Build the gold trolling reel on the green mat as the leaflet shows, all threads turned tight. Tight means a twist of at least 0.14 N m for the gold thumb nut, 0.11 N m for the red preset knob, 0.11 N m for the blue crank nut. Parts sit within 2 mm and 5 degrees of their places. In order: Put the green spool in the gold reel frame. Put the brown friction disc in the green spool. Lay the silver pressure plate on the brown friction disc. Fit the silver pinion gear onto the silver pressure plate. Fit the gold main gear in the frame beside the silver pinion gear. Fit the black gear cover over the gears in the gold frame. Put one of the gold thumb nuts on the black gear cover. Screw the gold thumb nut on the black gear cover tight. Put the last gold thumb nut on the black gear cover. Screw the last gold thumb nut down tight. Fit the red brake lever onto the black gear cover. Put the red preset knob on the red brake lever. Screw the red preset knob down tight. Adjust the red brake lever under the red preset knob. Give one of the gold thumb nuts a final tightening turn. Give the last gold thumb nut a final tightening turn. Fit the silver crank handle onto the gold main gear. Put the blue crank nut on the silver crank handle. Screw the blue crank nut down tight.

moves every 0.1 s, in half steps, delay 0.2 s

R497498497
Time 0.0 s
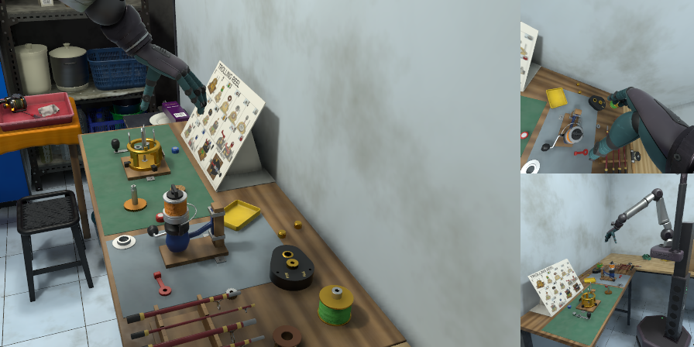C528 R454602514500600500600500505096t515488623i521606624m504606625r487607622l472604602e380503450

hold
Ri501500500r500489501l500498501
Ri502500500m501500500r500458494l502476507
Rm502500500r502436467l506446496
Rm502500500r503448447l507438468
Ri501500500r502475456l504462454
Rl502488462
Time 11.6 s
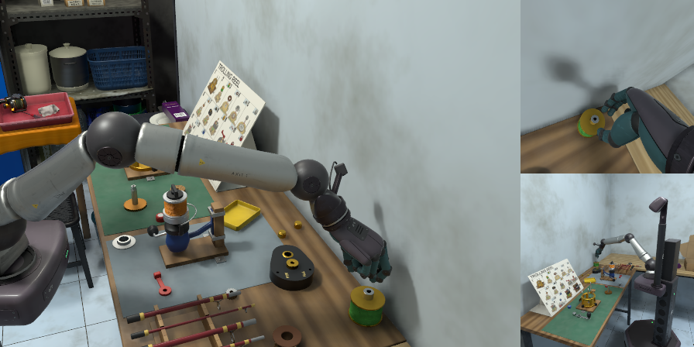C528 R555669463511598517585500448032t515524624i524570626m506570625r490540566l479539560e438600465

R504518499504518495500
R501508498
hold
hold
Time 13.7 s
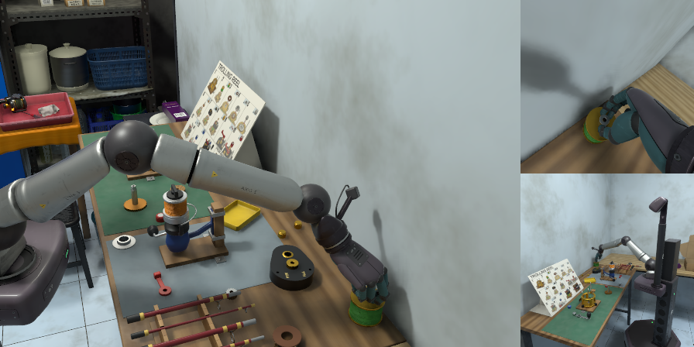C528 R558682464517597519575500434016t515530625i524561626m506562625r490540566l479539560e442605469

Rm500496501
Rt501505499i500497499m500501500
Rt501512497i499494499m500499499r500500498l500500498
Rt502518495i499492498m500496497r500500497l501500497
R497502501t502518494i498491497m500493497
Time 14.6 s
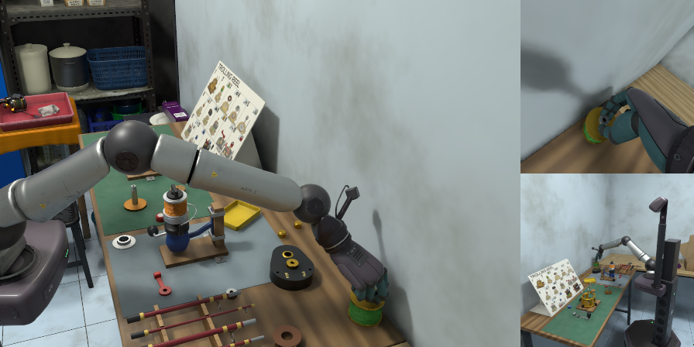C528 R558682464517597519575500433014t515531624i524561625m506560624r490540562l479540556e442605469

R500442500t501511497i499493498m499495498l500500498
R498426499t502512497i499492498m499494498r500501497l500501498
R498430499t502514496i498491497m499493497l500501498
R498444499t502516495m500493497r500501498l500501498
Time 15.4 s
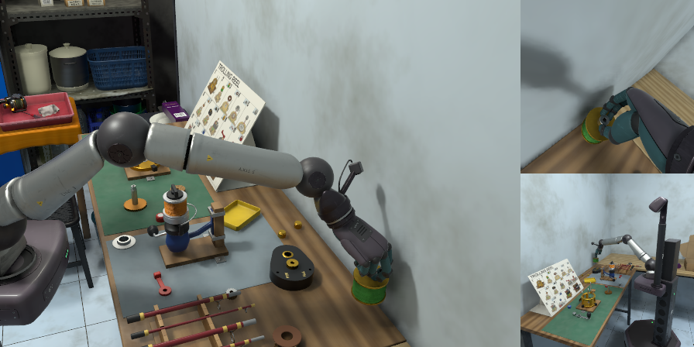C528 R558668464517597520575500434013t514532624i524561625m506559625r490541556l478541551e439601468

hold
R499498497t503516495r499501499
R502498492 B498502500
R506498487 B497505500
R507496483 B495507500
R512496481 B494509500
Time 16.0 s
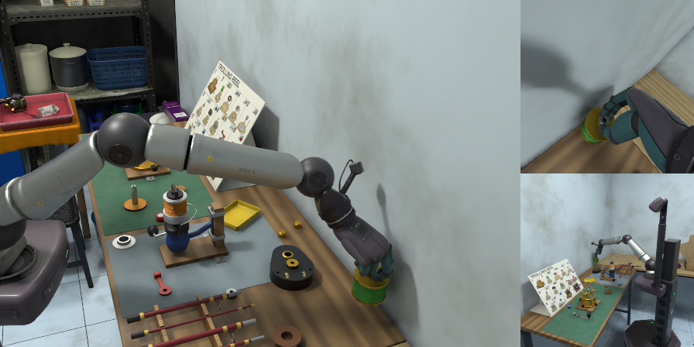C528 R558668464517597520575501434013t515532624i524561625m506559625r490543556l478542551e439602469

R514498475 B493511500
R517496474 B492512500
R517498472 B492512500
R517496472 B492512500
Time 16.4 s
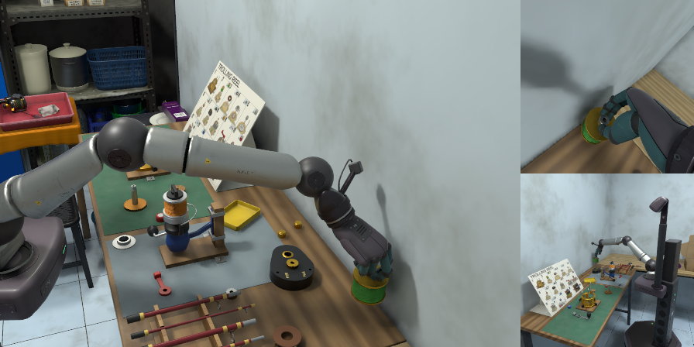C528 R558668464517597520575500434013t515532624i524561625m506559625r490543556l478542551e438605471

R518498470 B492512500
R517498474 B493512500
R514496475 B494510500
R511498480 B495508500
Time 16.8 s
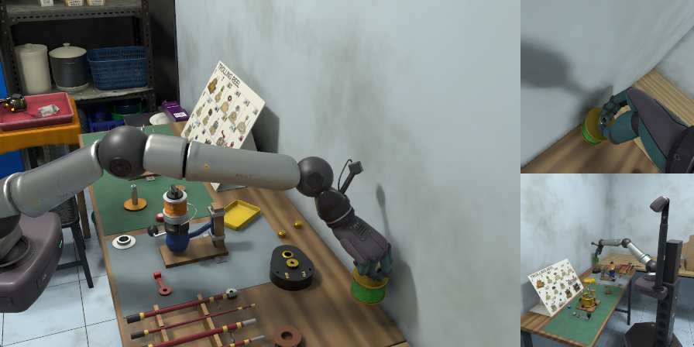C528 R558668464517597520575500434013t515532624i524561625m506559625r490543556l478542551e438611474

R507498483 B496506500
R504498489 B497504500
hold
hold
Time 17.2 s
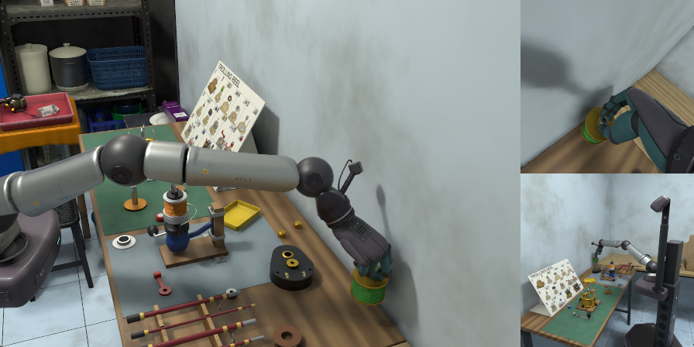C528 R558668464517597520575500434013t515532624i524561625m506559625r490543556l478542551e437615475

hold
hold
hold
hold
B498504500
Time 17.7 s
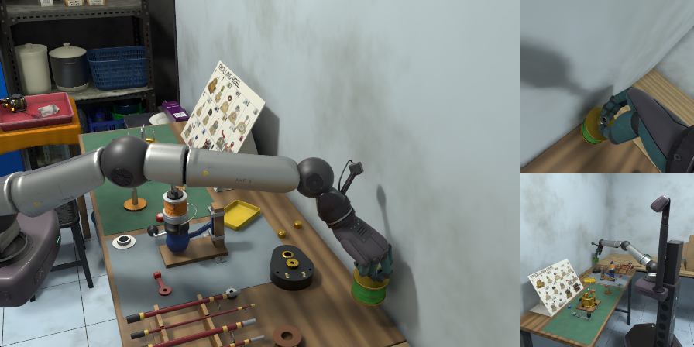C528 R558668464517597520575500434013t515532624i524561625m506559625r490543556l478542551e438616475

B494513500
B488524500
B482536500
B477545499
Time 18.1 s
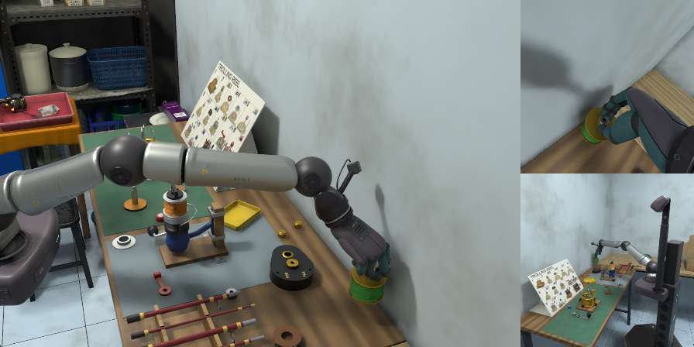C528 R556668468517597520575501434013t515532624i524561625m506559625r490543556l478542551e435615480

B473552499
B471556499
B471558500
B472557500
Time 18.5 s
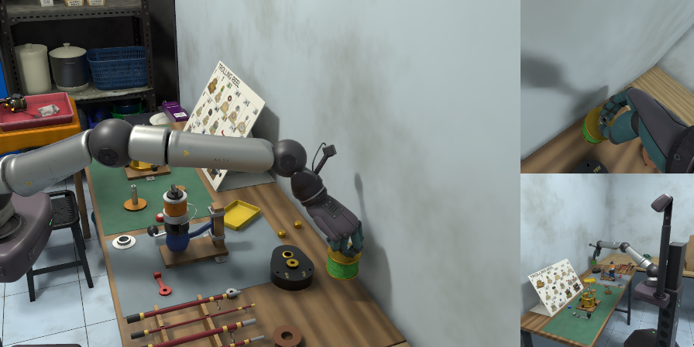C528 R543668488517597520575500433013t515532624i524561625m506559625r490543556l478542551e423615500

B473554500
B475548499
B479541499
B484531500
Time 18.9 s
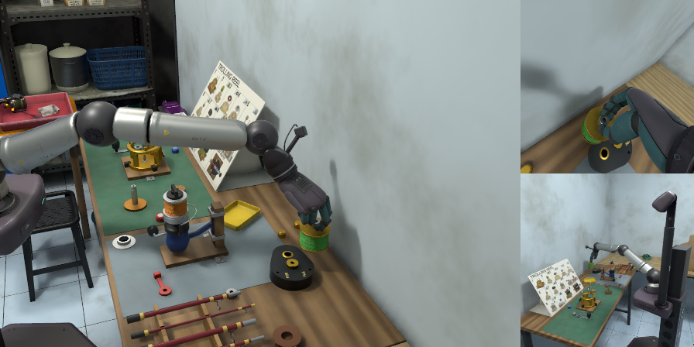C528 R530668511517597519575500433013t515532624i524561625m506559625r490543556l478542551e410616523

B490520500
B496509500
hold
hold
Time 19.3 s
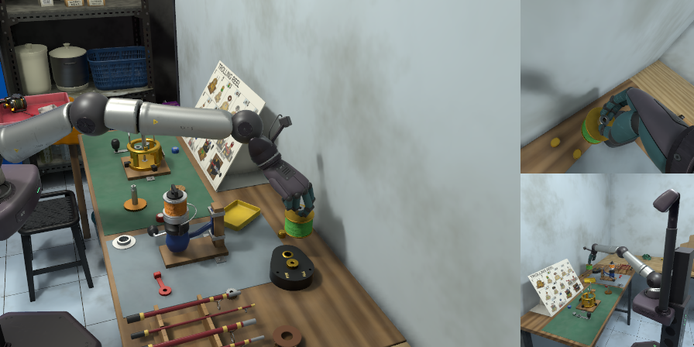C528 R525668520517597519574500433013t515532624i524561625m506559625r490543556l478542551e405616532

hold
hold
hold
hold
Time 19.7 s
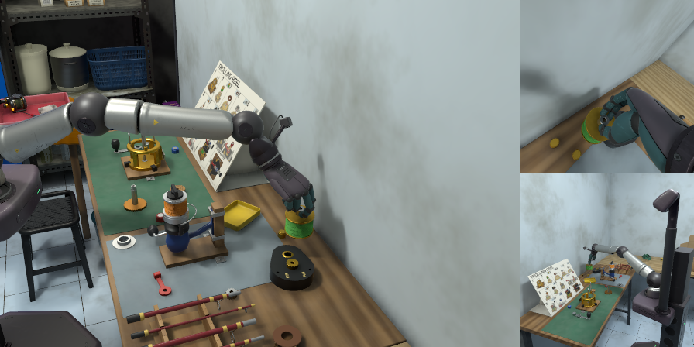C528 R525668520517597520574500433013t515532624i524561625m506559625r490543556l478542551e405615532

Rt501516496i499490497
hold
hold
hold
hold
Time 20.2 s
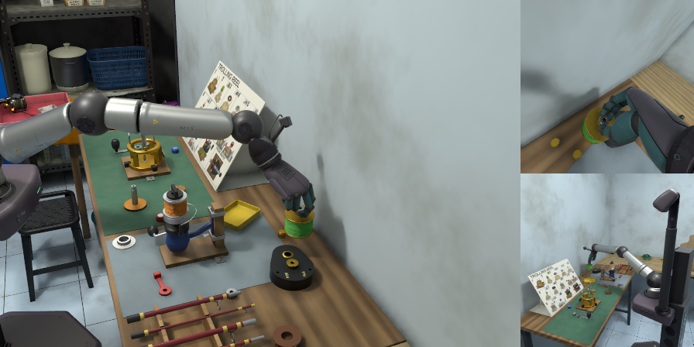C528 R525668520517597520574500433013t514532625i525560626m506559625r490543556l478542551e405616532

R496474501t503516495i497491497
R492450504
R473426521500502500500
R449422543500506500500
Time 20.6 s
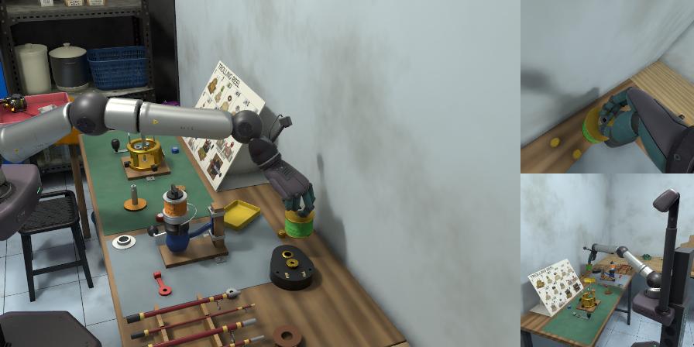C528 R525666520517597520574500433013t514532625i524560626m506559625r490543556l478542551e404615532

R419434571500510500500
R396454591500512500500
R380472601500514500500
R375476605500514500500
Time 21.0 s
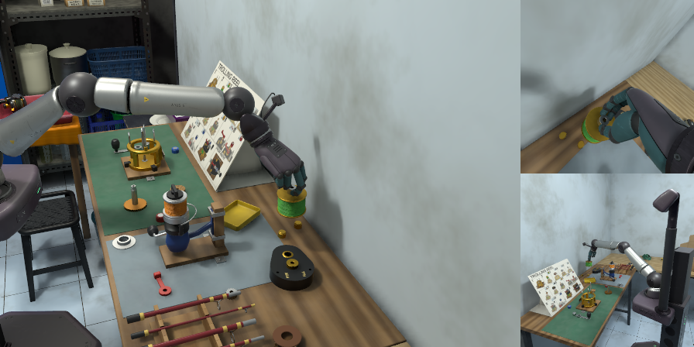C528 R516654529518596519572500430013t514532625i524561626m506559625r490543556l478542551e393596538

R372478606499514502500
R374478607499514502500
R374478607499514502500
R376478608500514500500e413454536
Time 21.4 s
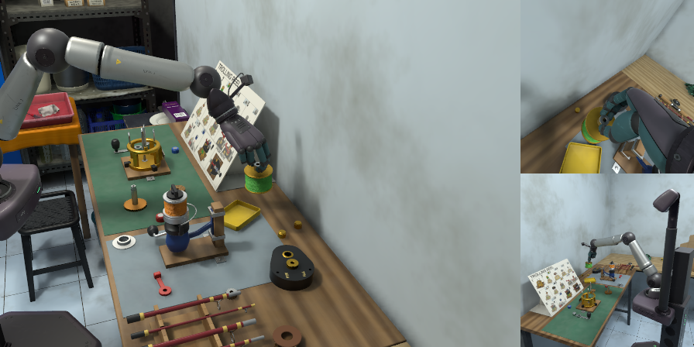C528 R494650548520596517566500424013t514532625i524561626m506559625r490543556l478542551e375579550

R375478610499514502500
R376478608499514502500
R375478610501514503500
R375478610501514503500
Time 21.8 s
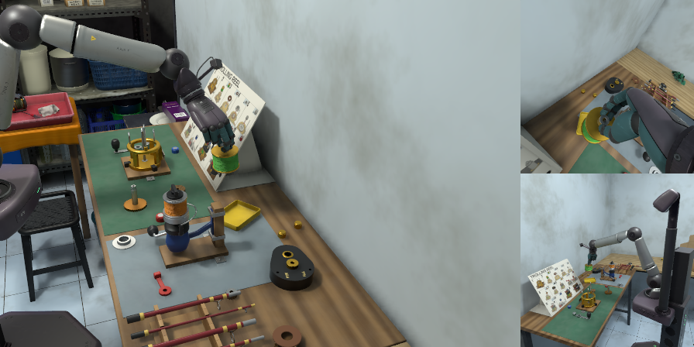C528 R472646567522596515558500419013t514532625i524561626m506559625r490543556l478542551e359571556

R375478610499514502500
R375478610499514502500
R375476610500514500500
R375476610500514500500
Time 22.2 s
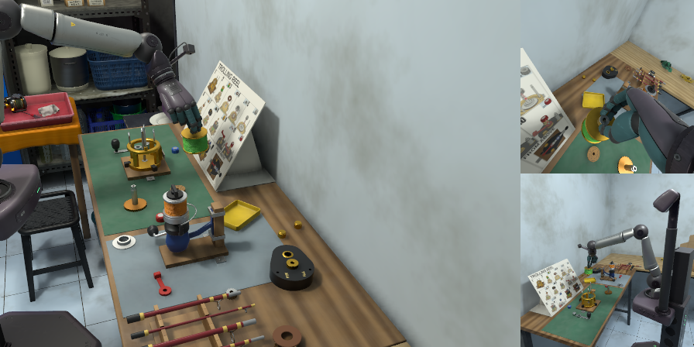C528 R450643586523596513551500414013t514532625i524561626m506559625r490543556l478542551e348568558

R375476610499514502500t504516495
R376478608499514502500
R385478600499514502500
R399482588499512502500
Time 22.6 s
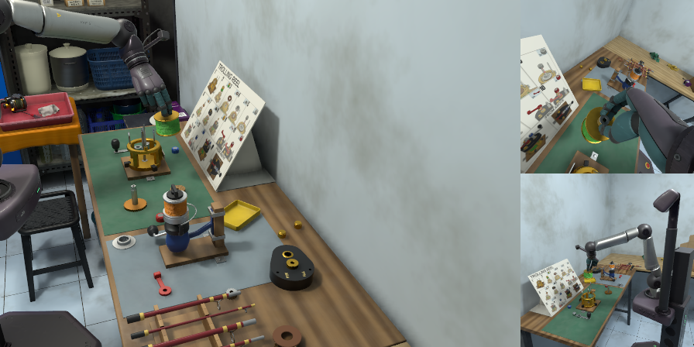C528 R428639606524596511543500410013t515532625i524561626m506559625r490543556l478542551e343567561

R425496565501508503500
R451512543501506503500
R474514521
hold
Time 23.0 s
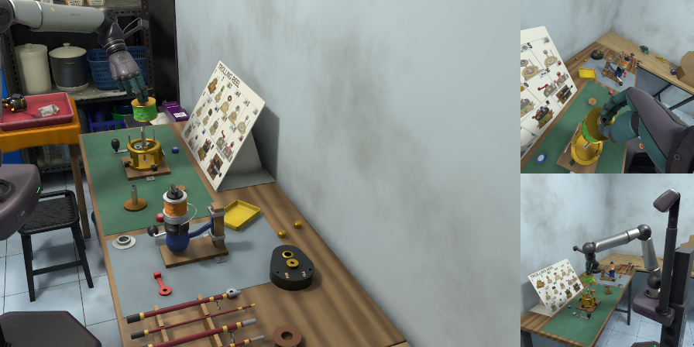C528 R412637620525596510537500407013t515532625i524561626m506559625r490543556l478542551e343568566

hold
hold
hold
hold
R499498497
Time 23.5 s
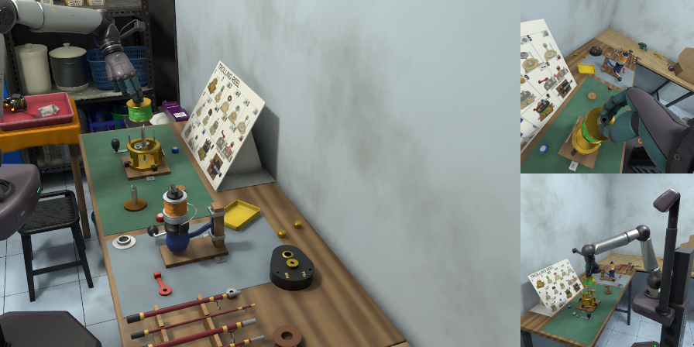C528 R410639622524597510536500407013t515532625i524561626m506559625r490543556l478542551e343569567

hold
R499498496
Rt502516495
hold
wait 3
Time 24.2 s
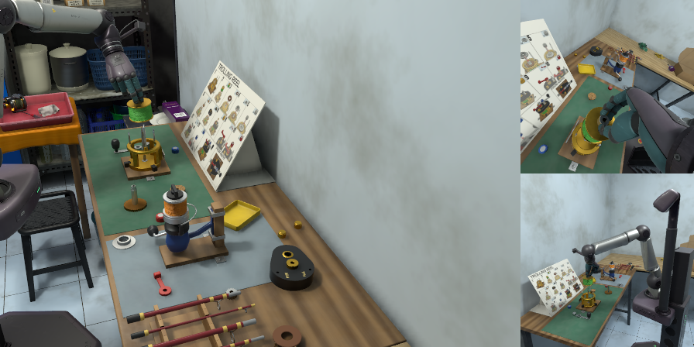C528 R410639622524597510536500407013t515532625i524561626m506559625r490543556l478542551e343569567

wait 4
R499496502497500503500
R500494506493500510500
R502498507493500510500
R501504504494500506500
R498510499
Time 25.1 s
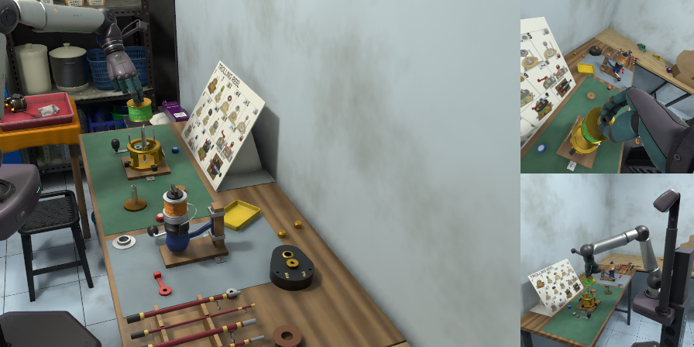C528 R410639623520598506536499407013t515532625i524561626m506559625r490543556l478542551e345570569

R497510497
R499510497
R499510497
R499512497t501516494
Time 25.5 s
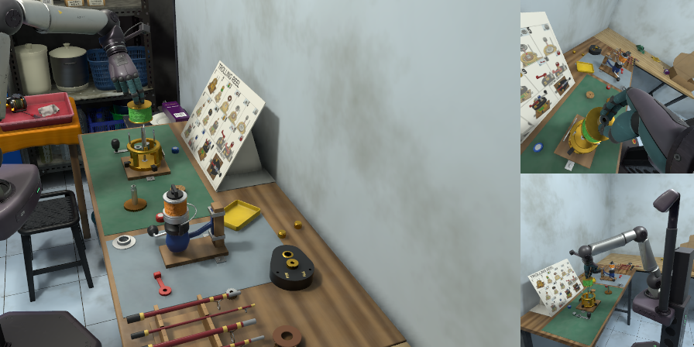C528 R410641623519598505536498407013t515532625i524561626m506559625r490543556l478542551e346570570

R499512497
R499512497
R499510497
R497510497
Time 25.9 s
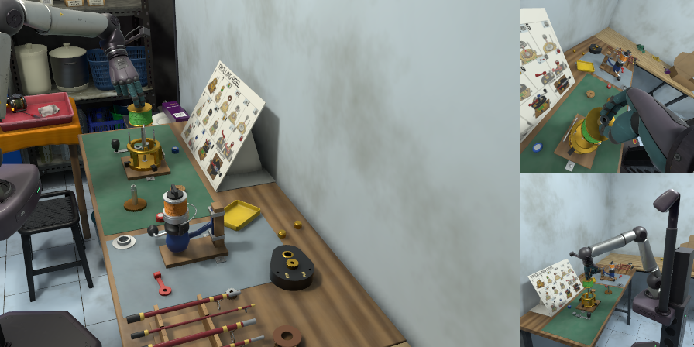C528 R410644623519598505536498407013t514532624i524561626m506559625r490543556l478542551e346571571

R497510497
R497512497
R498512499
R498512499
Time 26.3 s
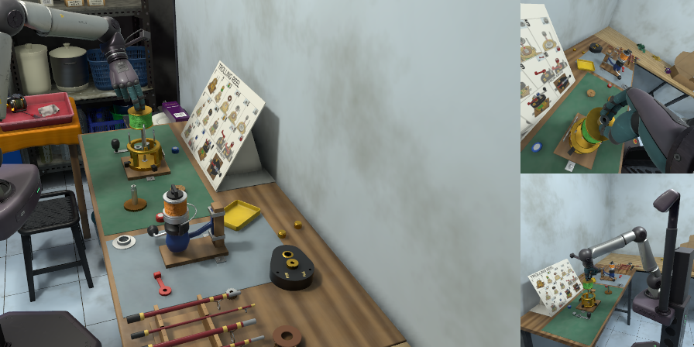C528 R410646623519598505536498407013t514532624i524561626m506559625r490543556l478542551e346571571

R498510499
R499510497
R499510497
R499512497
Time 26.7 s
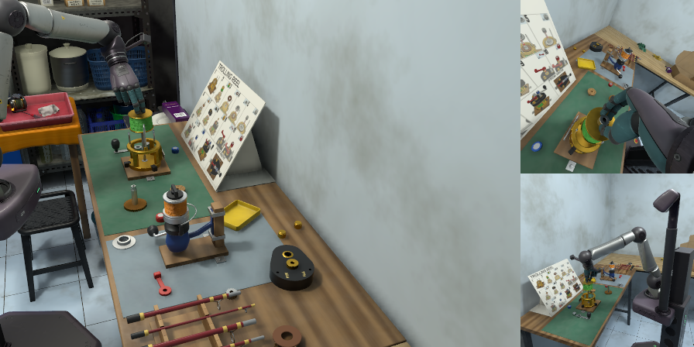C528 R410648623519598505536498407013t514532624i524561626m506559625r490543556l478542551e347571572

R499512497t503515495
R499512497
R497510497
R497510497
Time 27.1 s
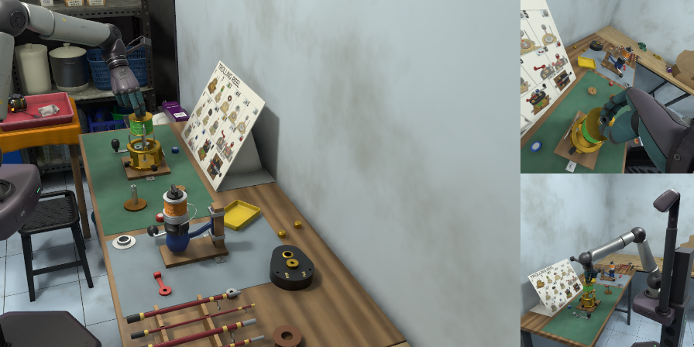C528 R410651623519598505536498407013t514532624i524561626m506559625r490543556l478542551e347572573

R497510497
R499510497
hold
hold
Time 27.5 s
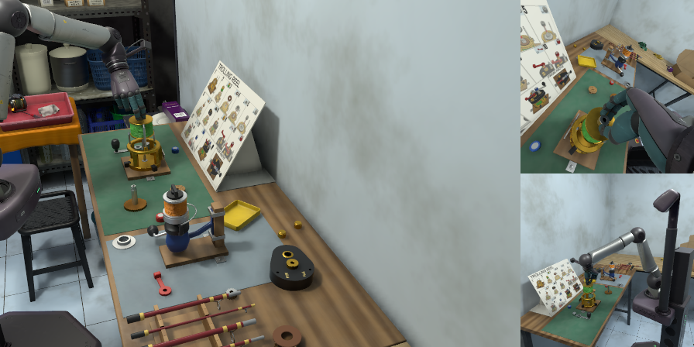C528 R410653623519598505536498407013t514532624i524561626m506559625r490543556l478542551e348572573

hold
R498518499
R498538499
R499558497
R499564497
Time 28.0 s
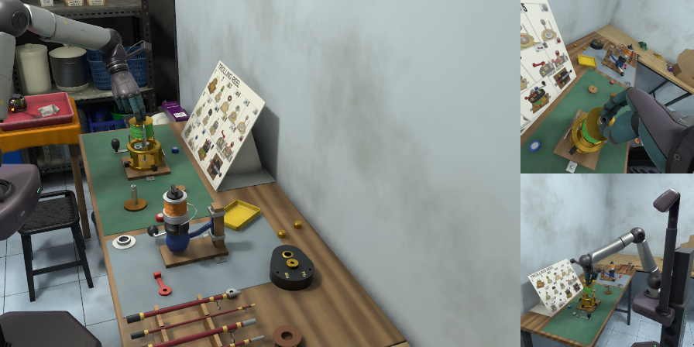C528 R410656623519598505536498407013t514532624i524561626m506559625r490543556l478542551e348573574

R497568497
R497566497
R499552497e520514517
R499536497
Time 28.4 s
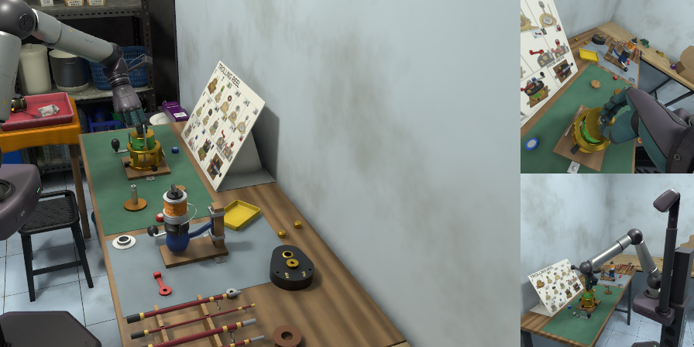C528 R410668623519598505536498407013t514532624i524561626m506559625r490543556l478542551e351575579

R499522497
R497516497
hold
hold
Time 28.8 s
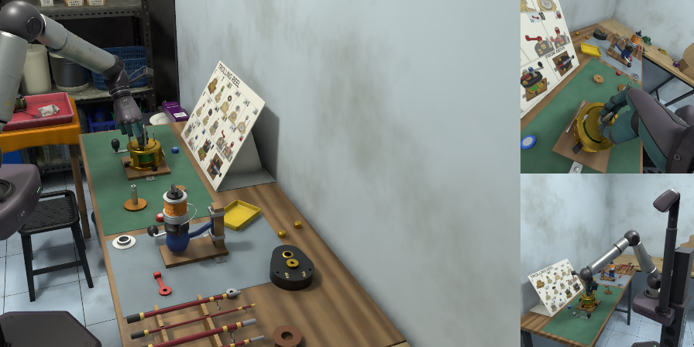C528 R410675623519598505536498407013t515532624i524561626m506558624r490543556l478542551e353577580

hold
R499500497t502512497i499492497m500496498
Rt501504499i500497499m500499499
Rt500499500i500501500m500501500
Rt500497500i499504500m500504500
Rt500496500i499505500m500505500
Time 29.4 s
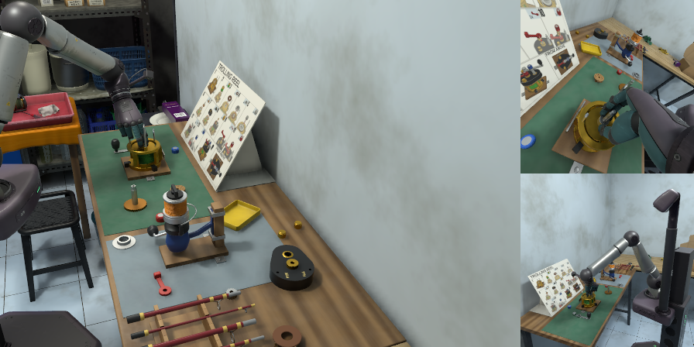C528 R410676623519598505536498407014t515531624i524561626m506558624r490543556l478542551e353577580

hold
Rt500499499
Rt500500499i500503500
Ri500503500
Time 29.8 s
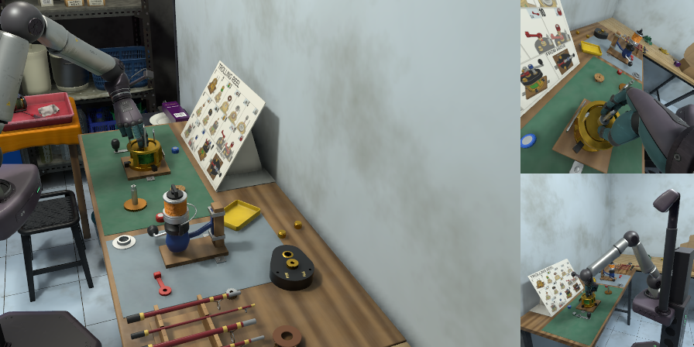C528 R410676623519598505536498407022t515527624i523564625m506564624r490543556l478542551e354577581

Ri500504500
Rt500500501i500504501
Ri500505501
hold
hold
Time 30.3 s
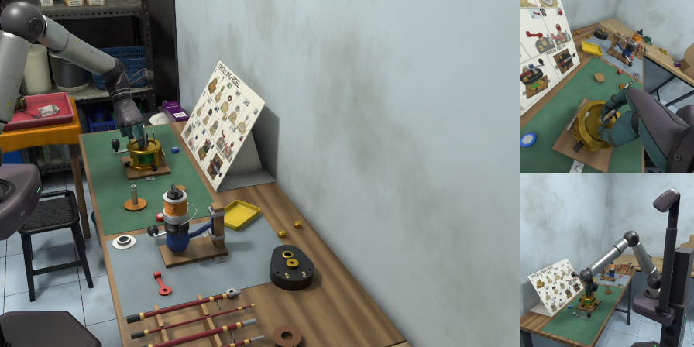C528 R410676623519598505537497407023t515527624i523565626m506564624r490543556l478542551e354577581

R497476495
R497452495i501504500
R499418496
R500400494
R500388494
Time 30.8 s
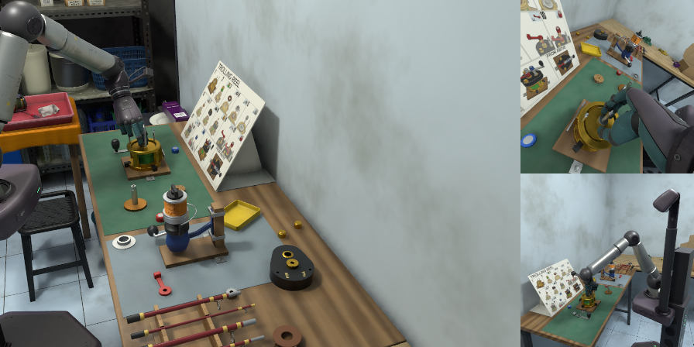C528 R410671623519598505537498407022t515527624i524565625m506564624r490543556l478542551e352575578

R497390495i500504501r500500501
R498406499i499499500m500502501r500497503l500500503
R498430499i499497500r500498506l501498505
R498460499m500502501r500499504l501498506
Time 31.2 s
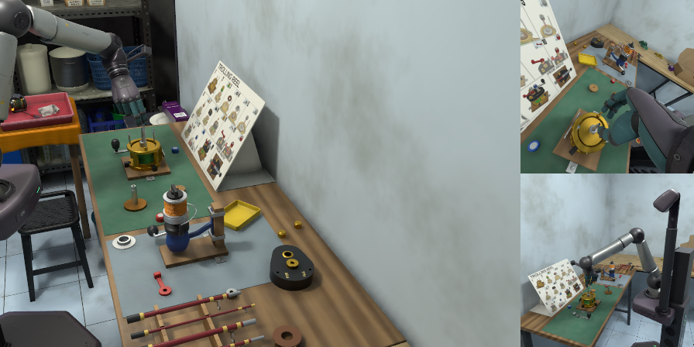C528 R410652623519598505536498407025t515527624i524570626m506564624r490542556l478542551e347571572

Rr500500506l500499503
Rl500500502
Rr500500504l500500502
hold
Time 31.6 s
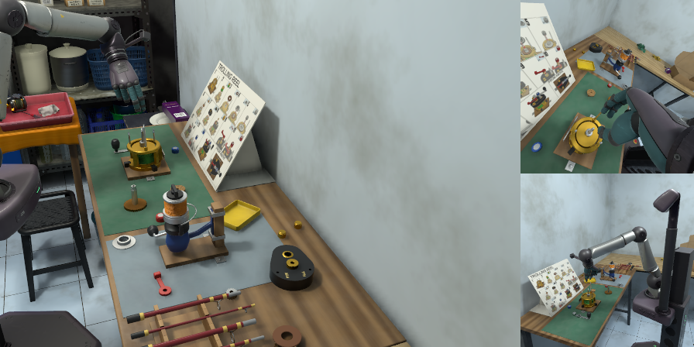C528 R410646623519598505536498407024t515527624i523567626m506566625r490540563l478540557e346571571

B500499500
B503492500
Rl501499501 B508478500
B514463500
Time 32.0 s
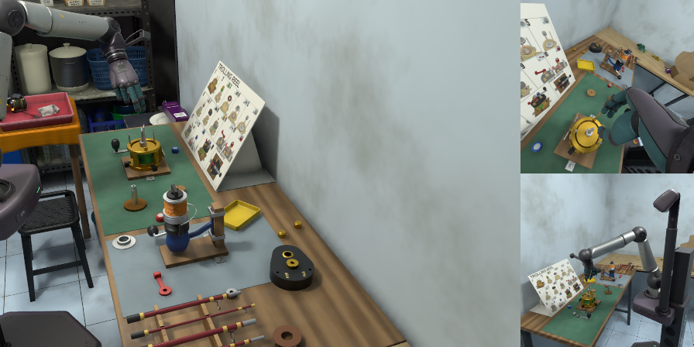C528 R410646623519598505536498407024t515527624i523567626m506566625r490540565l478540558e347571570

B518453500
B520448500
B520450500
R497500501 B517457499
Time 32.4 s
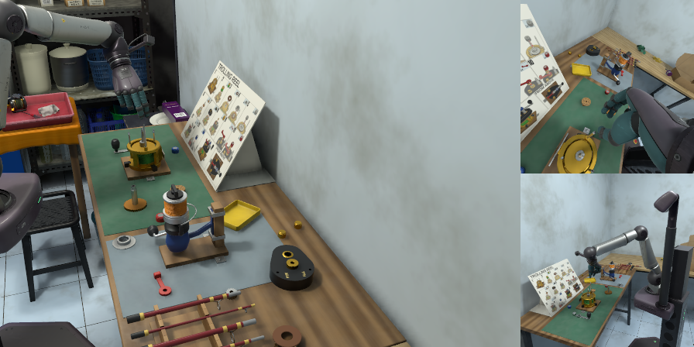C528 R418645604519598505536498407024t515527624i523567626m506566625r490540566l479539559e354571552

B512468499
B506483500
hold
hold
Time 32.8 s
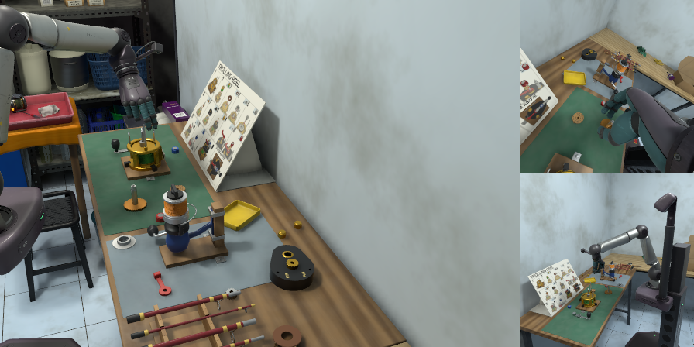C528 R425645589519598505536498407024t515527624i523567626m506566625r490540566l479539559e361571538

hold
hold
hold
hold
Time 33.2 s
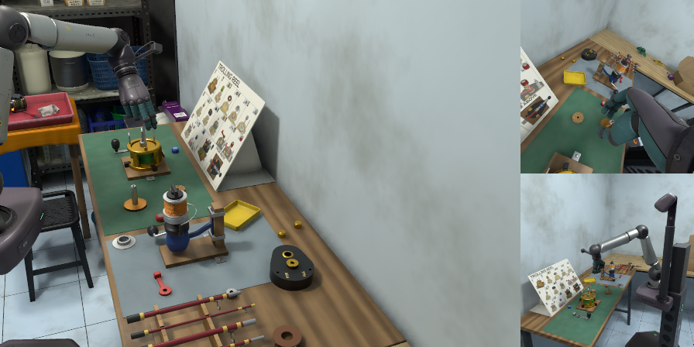C528 R424646591519598505536498407024t515527624i523567626m506566625r490540566l479539559e361571539

hold
R499496497
R499478496
R506460489t500495500i500505500m500506500
R530462465499496502500t500483500i500517500m500518500
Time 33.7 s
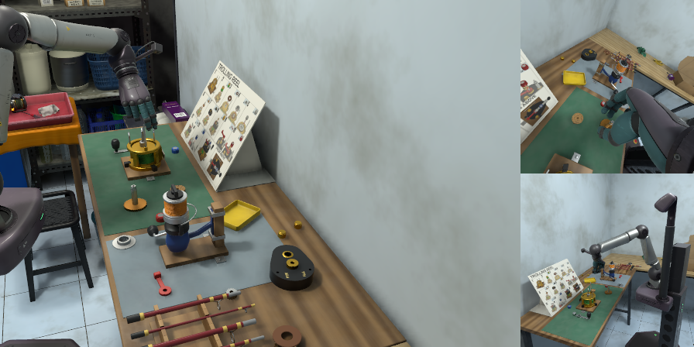C528 R425645590519598505536498407024t515527624i523567626m506566625r490540566l479539559e361571538

R560480437499492502500t500480500i500520500m500520500
R587500410499488504500m500515500
R601514393499486504500
R607522387499486504500
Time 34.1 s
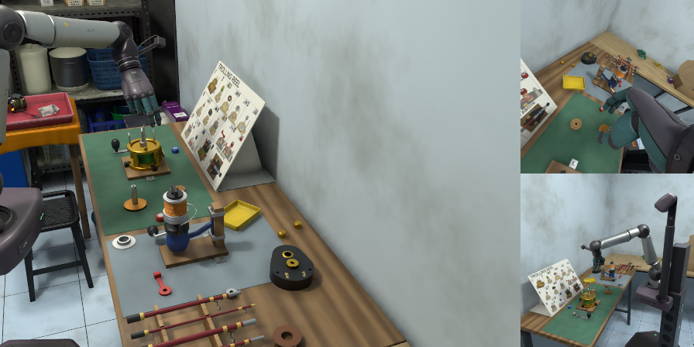C528 R431640584518598505539498408058t515511625i523584626m506583625r490540566l479539559e360569534

R609524385499486504500
R609524386499486504500
R610524384497486503500
R610524384497486503500
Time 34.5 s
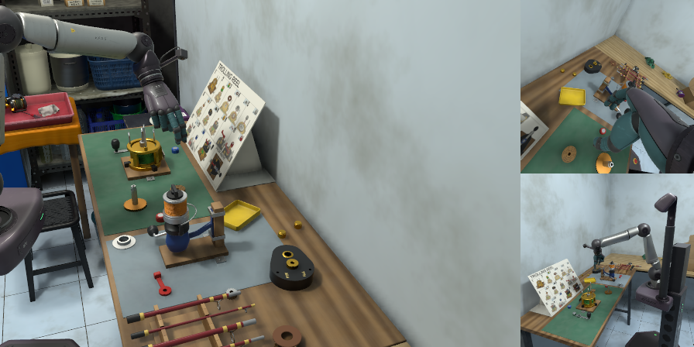C528 R451644564514599506547499412066t515506624i523587626m506587625r490540566l479539559e364569529

R610524384497486503500
R606526382499486504500
R603528379499486504500
R598530376497486501500
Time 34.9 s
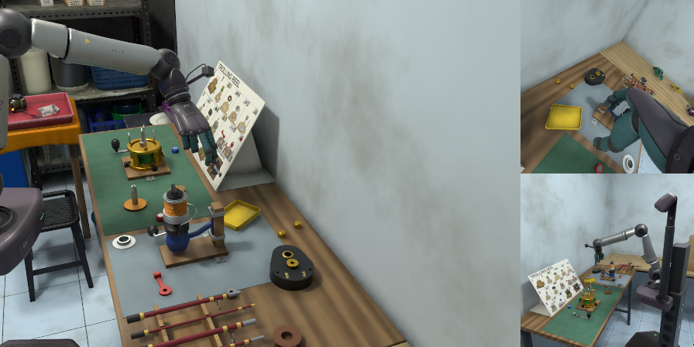C528 R470649544510599505554499416066t515506624i523587626m506587625r490540566l479539559e372571526

R593532372497486501500
R586536368497486501500
R578538365499486504500e567534448
R571542361497484503500
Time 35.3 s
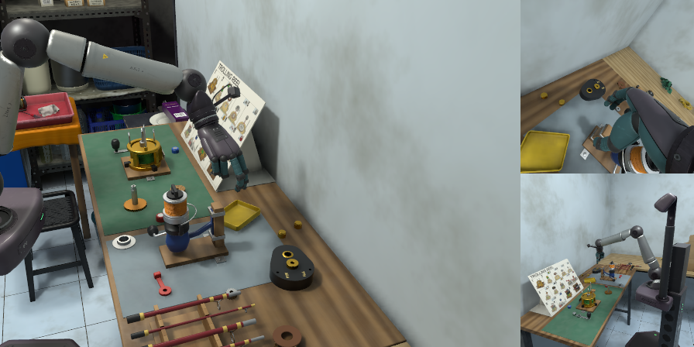C528 R488654522508600505562499421066t515506624i523587626m506587625r490540566l479539559e383576521

R563544358497484503500
R555548358497486501500
R549550356497486501500
R546550355497486503500
